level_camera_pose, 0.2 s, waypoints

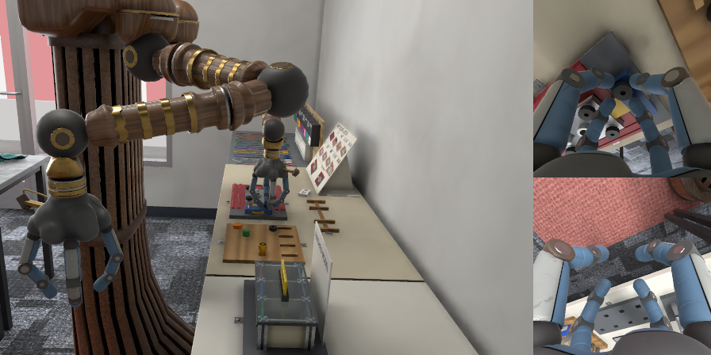R -326 446 728, 0 100 0, 93 0 37, 60, tips 0 -40 179, 40 0 179, 0 40 179, -40 0 179. L 39 586 1610, -1 100 0, 18 0 -98, 37, tips 0 29 178, 29 0 179, 0 -28 179, -28 0 179. Base. Camera 644, 2 29 96, 100 -5 0
R419611432500600500593500537060t500500500i500500500m500500500r500500500 L510646652499600500518500402037t500500500i500500500m500500500r500500500 B500500500

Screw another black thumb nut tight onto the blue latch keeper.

Ri500500501m500500501r500500501 L510647652499600500560500420038
